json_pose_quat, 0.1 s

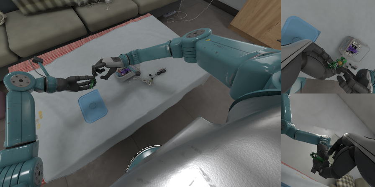R 616 -24 168, -1 88 -47, 8 47 88, 9, tips 17 30 106, 18 64 108, 7 44 75. L 625 2 160, -20 -98 -8, -11 -6 99, 12, tips 15 -32 124, 21 -61 126, 4 -56 125. Camera 273 -35 566, 36 -25 -90, -56 -83 0
{"right": {"position": [0.616, -0.024, 0.168], "rotation": [0.027, -0.033, -0.857, -0.514], "gripper": 0.009, "thumb": [0.017, 0.030, 0.106], "index": [0.018, 0.064, 0.108], "middle": [0.007, 0.044, 0.075]}, "left": {"position": [0.625, 0.002, 0.160], "rotation": [0.678, 0.726, -0.110, -0.036], "gripper": 0.012, "thumb": [0.015, -0.032, 0.124], "index": [0.021, -0.061, 0.126], "middle": [0.004, -0.056, 0.125]}}

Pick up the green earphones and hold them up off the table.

{"right": {"position": [0.629, -0.033, 0.169], "rotation": [-0.002, -0.094, -0.879, -0.467], "gripper": 0.011, "thumb": [0.017, 0.028, 0.106], "index": [0.018, 0.062, 0.107], "middle": [0.007, 0.044, 0.074]}, "left": {"position": [0.634, -0.004, 0.159], "rotation": [0.647, 0.750, -0.133, -0.029], "gripper": 0.000, "thumb": [0.017, -0.051, 0.118], "index": [0.020, -0.047, 0.121], "middle": [0.004, -0.050, 0.122]}}
